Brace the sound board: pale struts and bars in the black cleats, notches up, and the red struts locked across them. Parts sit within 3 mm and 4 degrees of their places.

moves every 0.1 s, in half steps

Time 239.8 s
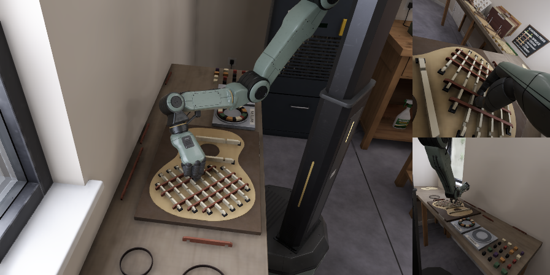C538 R501705455501600495552495415000t519543649i522570650m508554576r486552567e555653524

Rt500498500i500502500
hold
R500496500
R500490500
R500482500m500498504r500498504
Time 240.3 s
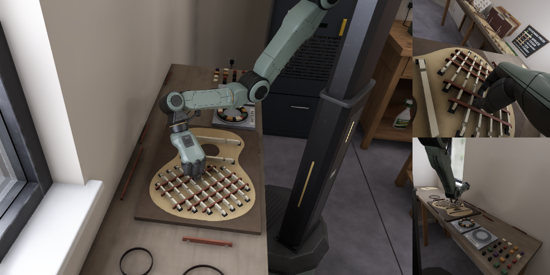C538 R501703455501600495552495415002t519541649i522571650m508554576r486552567e555653524

R500476500t500499500m500497505r500497508
R503468488500504500500m500499509r500497508
R507458470500510500500r500499507
R512462443502518499500m500500504r500499505
R517474419503526500500m500500503
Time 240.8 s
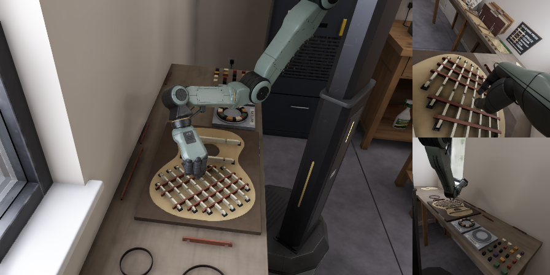C538 R503694445500600496543496410002t519540649i522572650m508552586r486548578e556652521

R520486407501532502500m500500503
R520494407501534502500r500500501
R519498413500534500500m500501502
R519498415500536500500
R517500417500536500500
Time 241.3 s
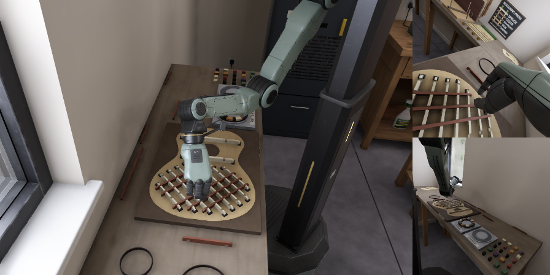C538 R508693421500600498511498401003t519540649i522572650m508552589r486548580e561650511

R517502414501536502500
R518508411501534502500
R518516408500532500500
R517522417498528501500
R513532435500522503500
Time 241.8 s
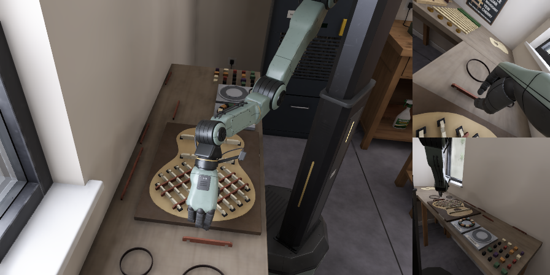C538 R513697397500600500482500402003t519540649i522572650m508553589r486548580e564644498

R510534460498514501500
R504530482498506501500
R499522498
hold
hold
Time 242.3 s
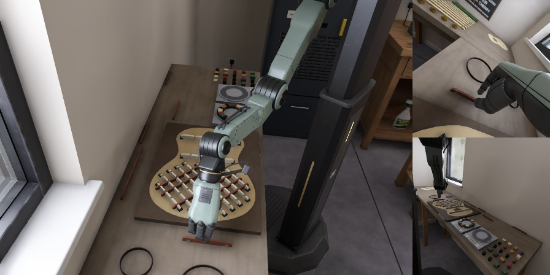C538 R513702393500600500477500403003t519540649i522572650m508553589r486548580e565641494

R500500500
hold
R500508500500502500500t501502500i500498500
R499520498t500504499i500496499m500500498r500500498
R500526500t500501500i500499500m499500500r500501500
R500524500m500500501r500500501
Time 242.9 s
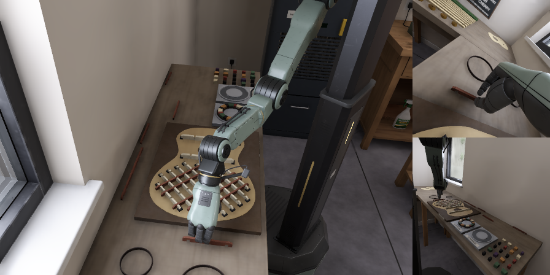C538 R513706393500600500477500403000t519543648i522569650m508553588r486548579e565641494

R500522500r500500501
R500518500
R501512502
hold
R500500500
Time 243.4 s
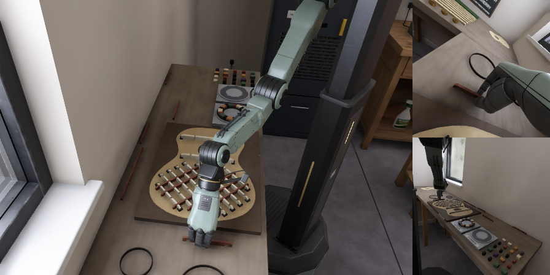C538 R513710393500600500477500403000t519542649i522570650m508553590r486548580e565641493

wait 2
Rt500504500i500497500
Rt500505500i500495500
hold
Ri500496500
Rt501503499i501496499m500500499r500500499
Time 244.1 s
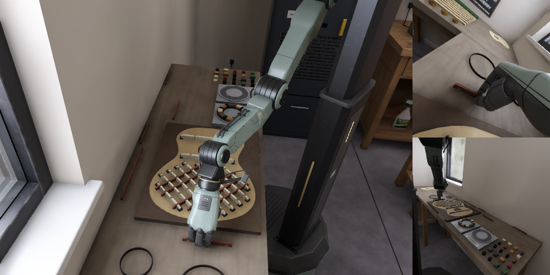C538 R513710393500600500477500403000t519545649i522567651m508553590r486548580e565641493

Rt501507497i501493497m500499496r500500496
Rt501508497i501493497
Rt500509497i501492497m500500496r500500496
R500494500m500500496r500500497
R500488500t501508498m500500496r500500497
